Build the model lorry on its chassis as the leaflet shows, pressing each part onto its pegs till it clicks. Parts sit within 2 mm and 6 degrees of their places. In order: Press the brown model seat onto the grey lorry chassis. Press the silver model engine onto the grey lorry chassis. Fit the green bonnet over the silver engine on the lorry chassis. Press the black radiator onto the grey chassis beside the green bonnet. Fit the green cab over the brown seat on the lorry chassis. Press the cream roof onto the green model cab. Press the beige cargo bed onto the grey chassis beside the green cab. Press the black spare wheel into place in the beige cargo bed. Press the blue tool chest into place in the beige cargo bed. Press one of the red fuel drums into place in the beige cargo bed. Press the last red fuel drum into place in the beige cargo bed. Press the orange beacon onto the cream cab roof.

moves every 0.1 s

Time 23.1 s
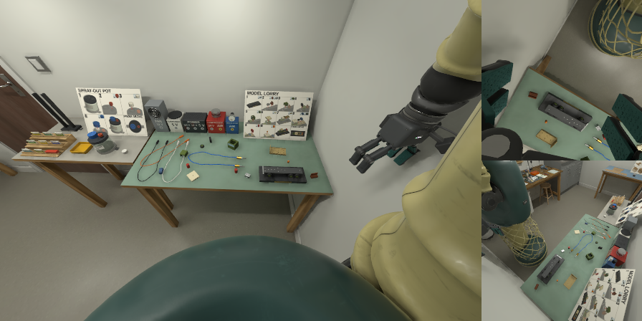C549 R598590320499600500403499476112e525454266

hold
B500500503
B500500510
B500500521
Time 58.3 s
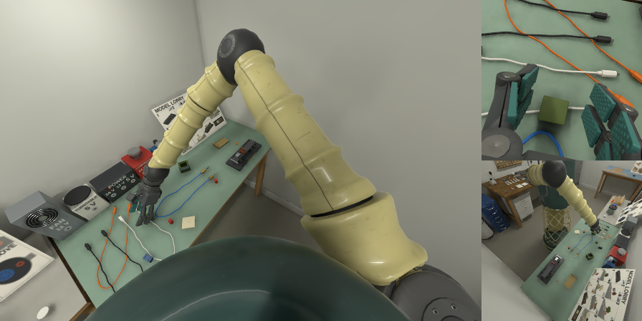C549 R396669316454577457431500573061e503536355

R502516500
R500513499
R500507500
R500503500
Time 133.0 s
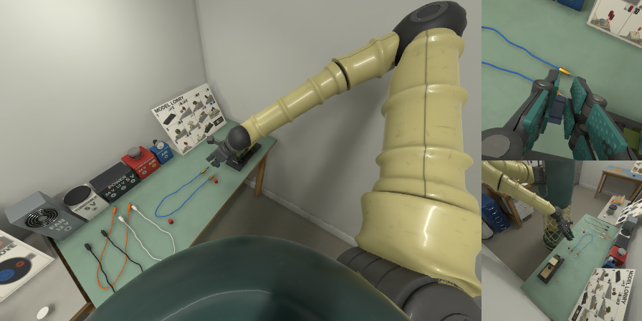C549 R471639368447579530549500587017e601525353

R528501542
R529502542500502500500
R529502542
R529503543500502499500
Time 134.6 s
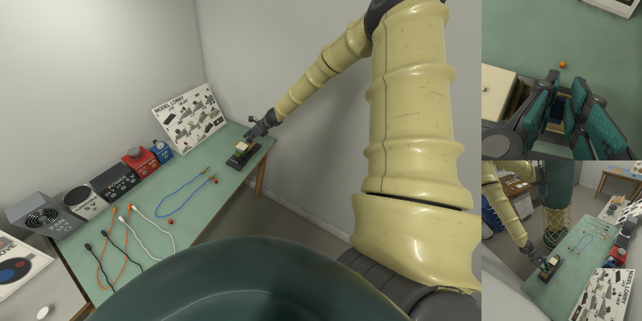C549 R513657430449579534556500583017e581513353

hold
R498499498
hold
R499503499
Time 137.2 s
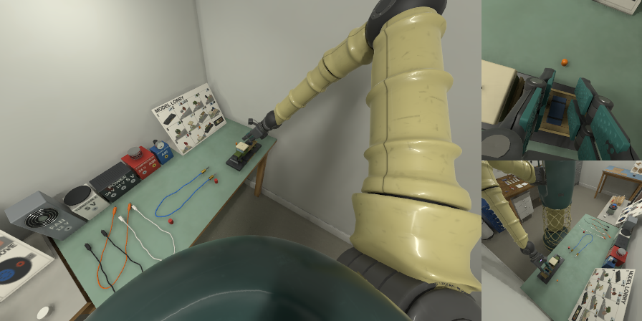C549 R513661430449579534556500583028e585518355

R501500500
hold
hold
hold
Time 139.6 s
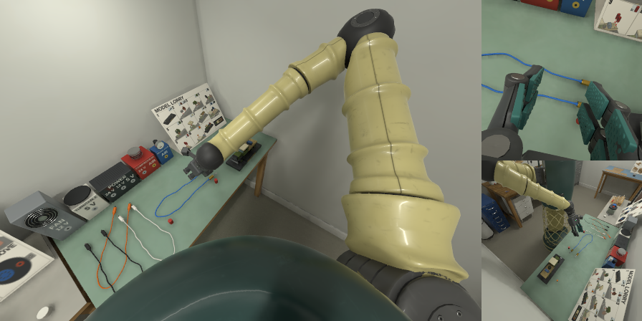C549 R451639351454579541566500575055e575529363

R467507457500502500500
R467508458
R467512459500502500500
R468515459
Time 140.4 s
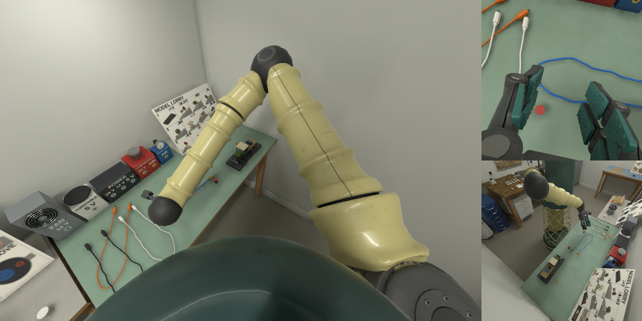C549 R424656318457579543571500571055e524546366

R488538484e465533497
R495534493
R500520498
R501508499
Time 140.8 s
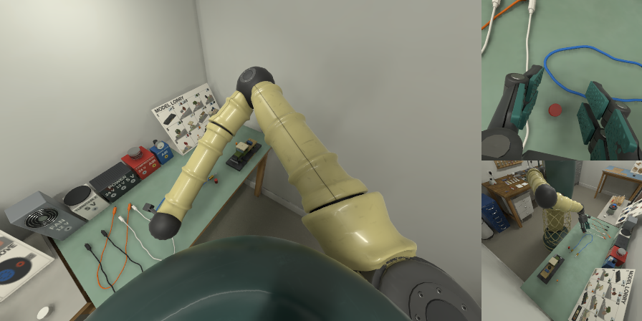C549 R422669315457579544571500570055e513559365

hold
hold
R500505500500500500478
R500511500
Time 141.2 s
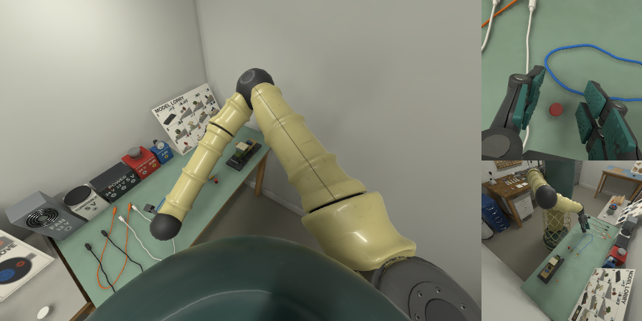C549 R422671314457579544571500570041e513560366

R501514501
R501514501
R501511500
R500507499
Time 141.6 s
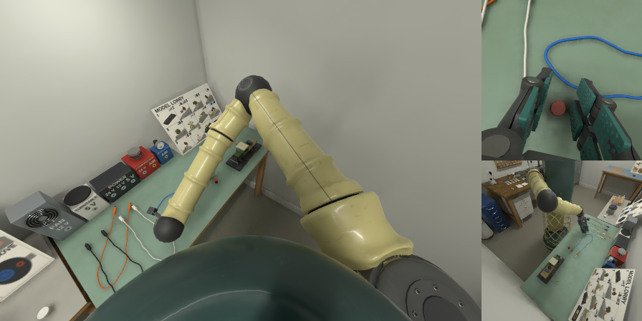C549 R422676315457579544571500570033e512565366

R500503500
hold
R500500500500500500477
hold
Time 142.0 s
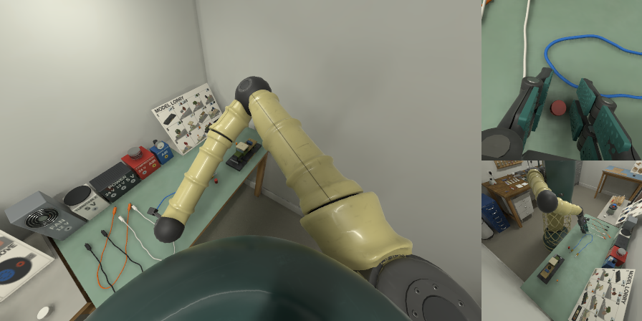C549 R422676315457579544571500570028e512565366

hold
hold
hold
hold
R500482501500502500493
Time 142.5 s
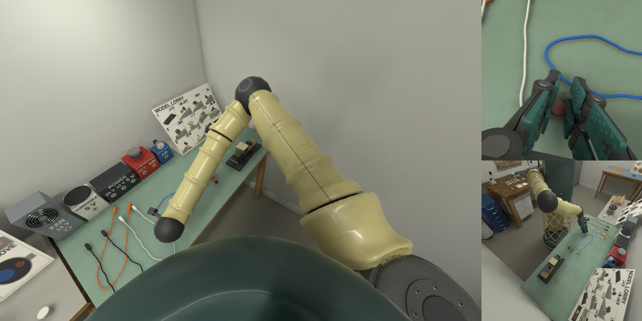C549 R422676315457579544571500570016e512565366

R503464504500504500500
R509455510500506500500e518463500
R514455517500507500500e525462500
R520459525500508500500e535465502
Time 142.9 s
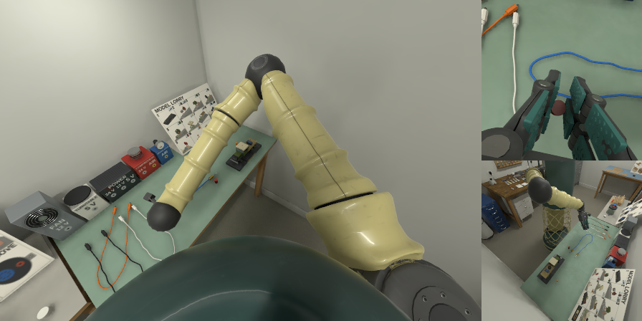C549 R427656320461579547578500563016e520551366

R525465531500508500500
R529472535500507500500
R531477538500507499500
R532482540501508499500
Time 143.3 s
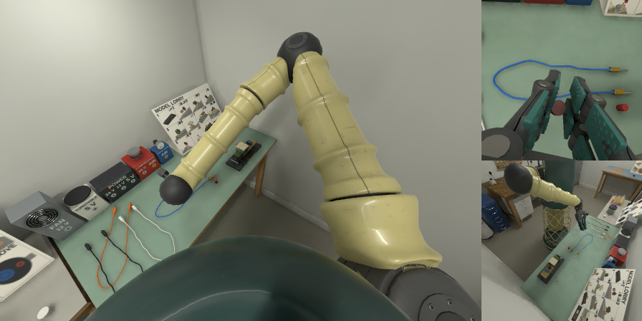C549 R438645334466579551583501555016e541540367

R533486540501508500500
R534489541500508500500
R535491541500508500500
R535493542500507499500
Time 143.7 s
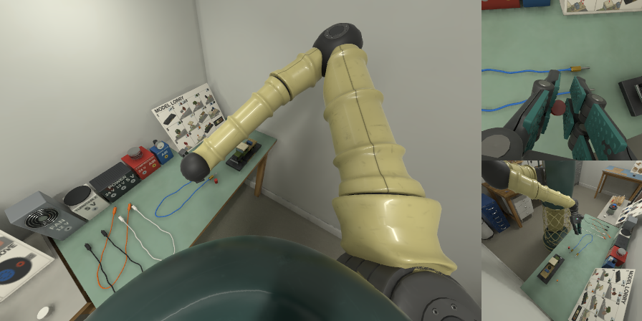C549 R455640354473579555590500544016e563535366

R534495542500507499500
R534496542500508500500
R534498541501508500500
R534499541501508500500
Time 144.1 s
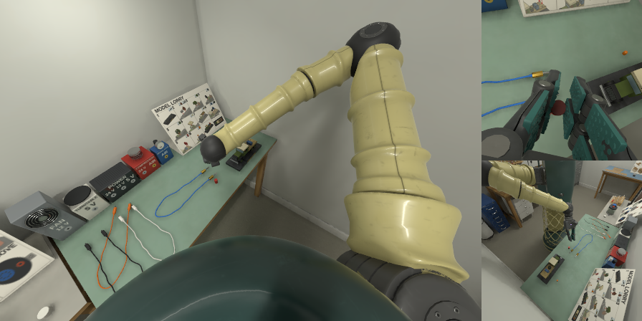C549 R470639373479579558594500533016e582535363

R534500542500508500500
R535500542500507499500
R535501541500507499500
R534502541500508500500
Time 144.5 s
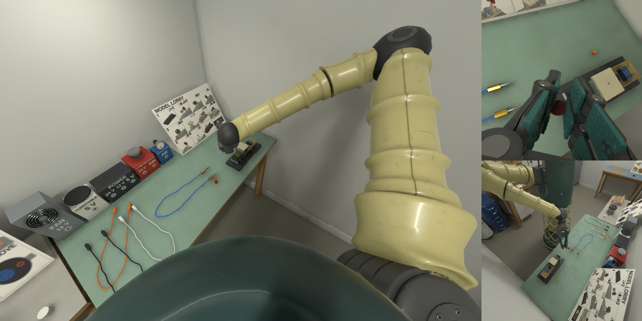C549 R484639389485579559597500524016e598536359

R533503541501508500500
R534503541501507500500
R535504541500507500500
R534506541500508500500
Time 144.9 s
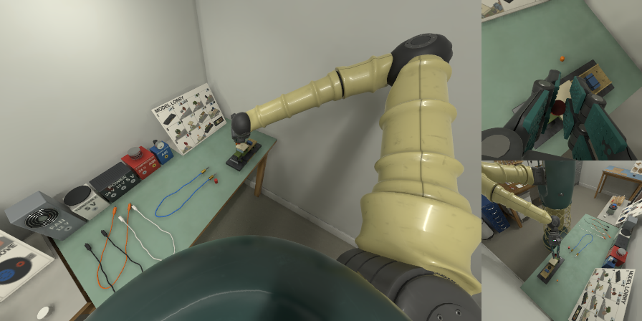C549 R501641410493579561599501511016e608538355

R533508540500508499500
R533511540501507499500
R533514539501507500500
R531521536500507500500
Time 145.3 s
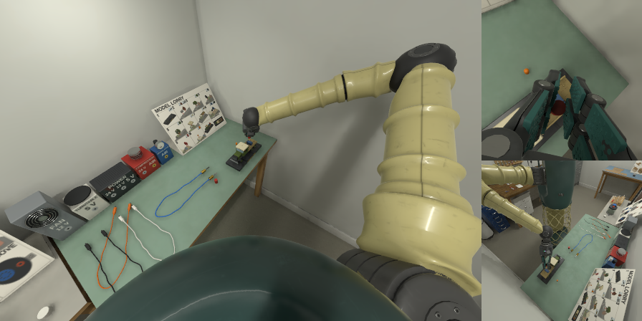C549 R516646428500579561600500500016e614543354

R526526532500507500500
R517529521501506500500
R507527509501504500500
R502517501
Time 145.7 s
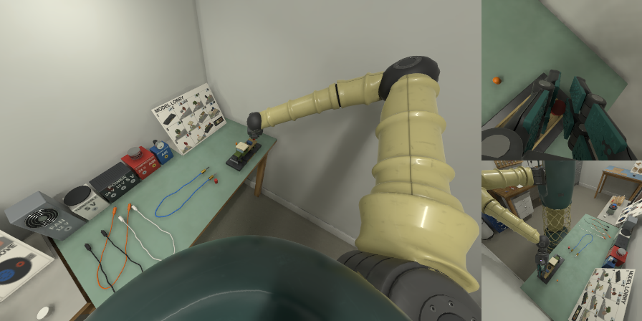C549 R522658436504579561600500493016e613550357

hold
R499500499
R498499499
hold
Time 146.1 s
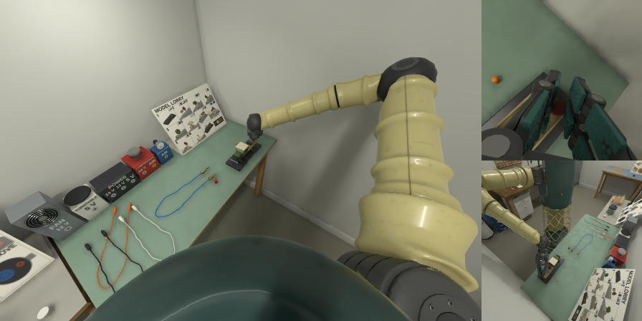C549 R522659436504579561600500493016e612551357

hold
hold
R499500499
hold
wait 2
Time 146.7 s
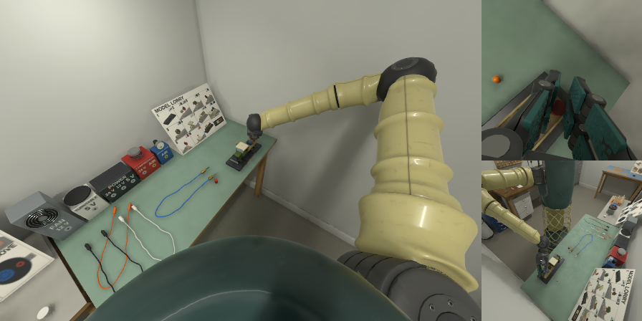C549 R522659435504579561600500493016e612551357

R500502500
R501505500
R501505499
R500503499
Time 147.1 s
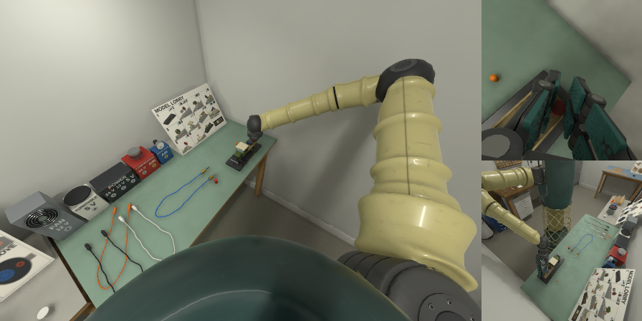C549 R522661435504579561600500493016e612551357

R500502500
R500503500
R499504500
R498504500
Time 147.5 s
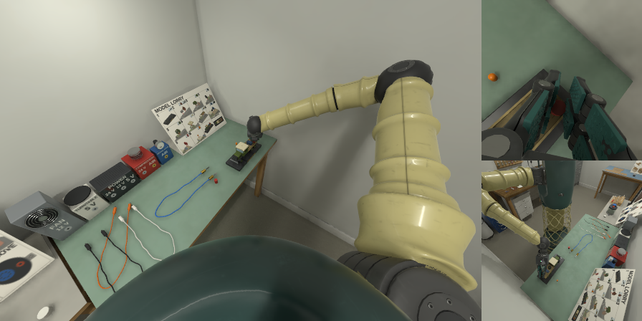C549 R522662435505579561600500493016e612552358

R498503500
hold
hold
R499502500500500500514
R499500500500500500511
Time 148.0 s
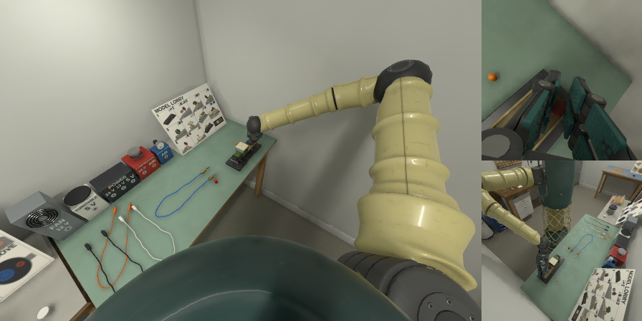C549 R522662436505579561600499493017e611552358

hold
hold
R500499499
hold
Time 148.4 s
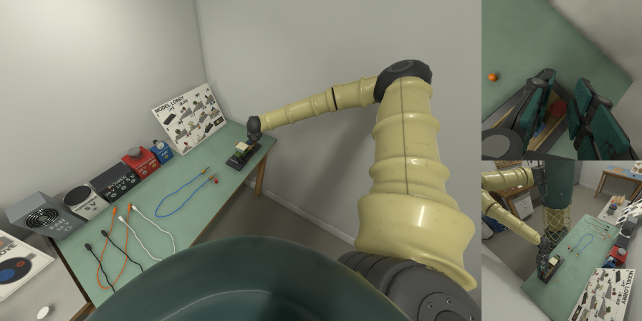C549 R522662435505579561600500493027e612552358

hold
hold
R500483500
R498467498
R490463487500498500500
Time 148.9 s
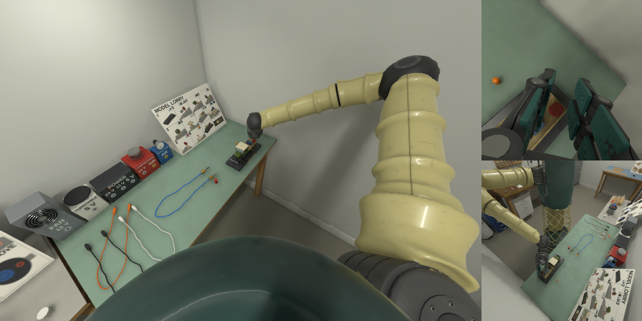C549 R522655435505579561600500493027e613548356

R480470476500495500528
R472482468500494500500
R469492463500495500500e491495503
R468498460500495500500
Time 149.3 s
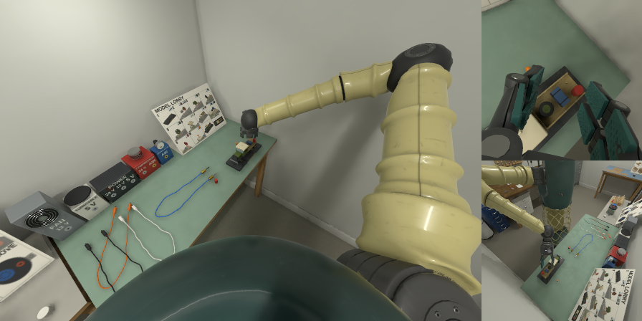C549 R511646422500579562600500500055e612543355

R467501460500494500500
R467503460500494500500
R467504460499494500500
R467505460499494500500
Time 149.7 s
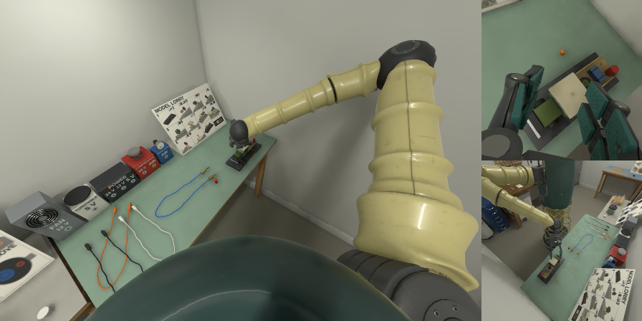C549 R497647404494579561600500509055e604542359

R467506460500494500500
R467508460500494500500
R467509461500494500500
R468513461500494500500
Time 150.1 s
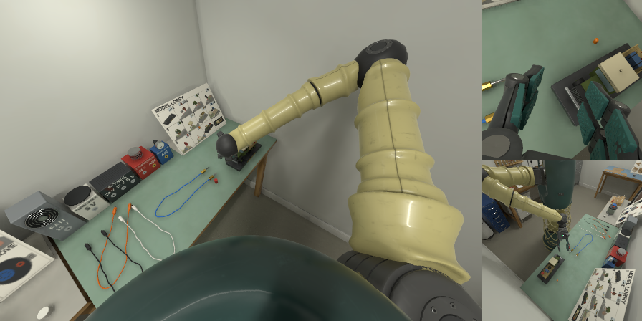C549 R483651387489579561598500518055e591543364

R469516462500494500500
R472522466499494500500
R475527470499494500500
R484529480500496501500
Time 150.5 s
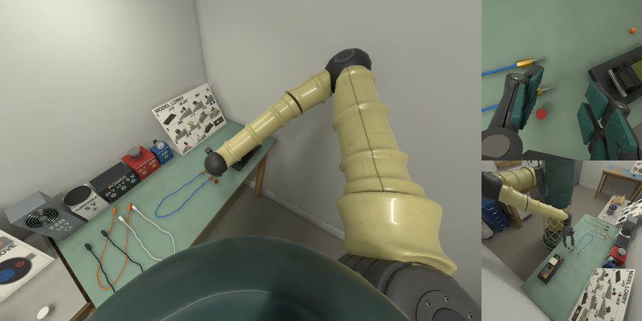C549 R470660371484579559596499527055e575550369

R493526491500497501500
R498516497
hold
hold
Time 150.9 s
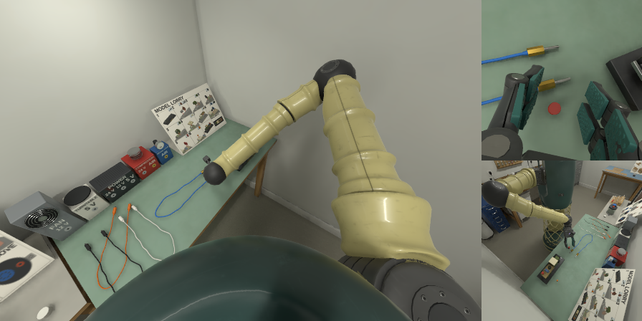C549 R468667369482579559596500529055e572556371

hold
hold
hold
R501500501
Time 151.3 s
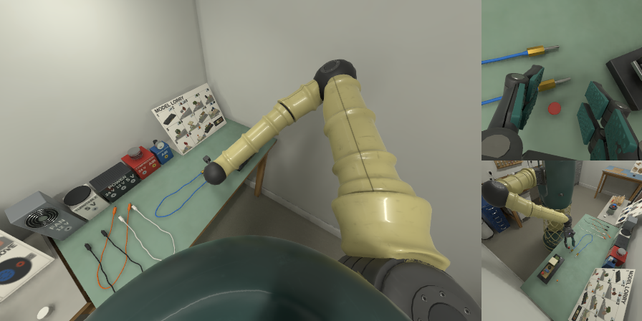C549 R468667369482579558596500529055e572556371

R502500501
hold
hold
hold
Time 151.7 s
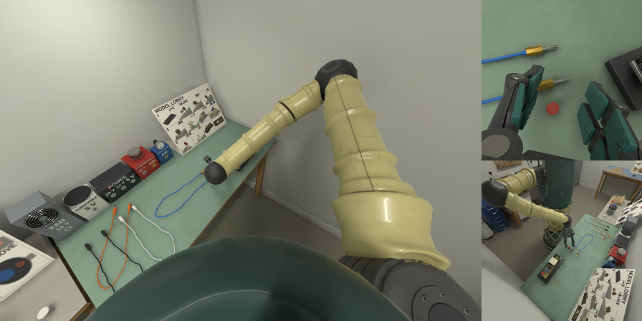C549 R469667369482579558596500529055e573556371

R498505500500500500478
R498511501
R499515501
R499515500
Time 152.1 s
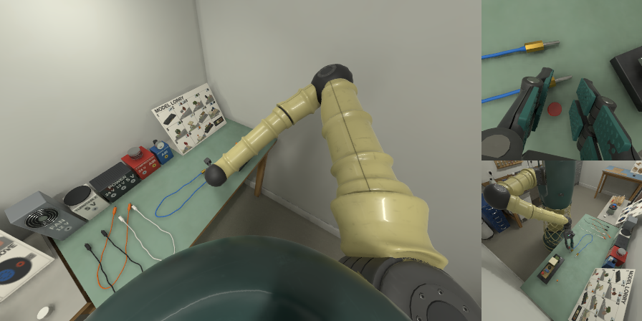C549 R468672370482579558596500529033e572559371

R499510499
R499506499
R499503499
hold
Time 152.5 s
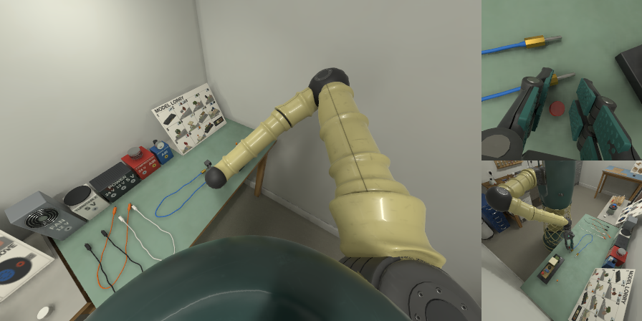C549 R468675369482579558596500529033e571562372

hold
R500500500500500500477
hold
hold
hold
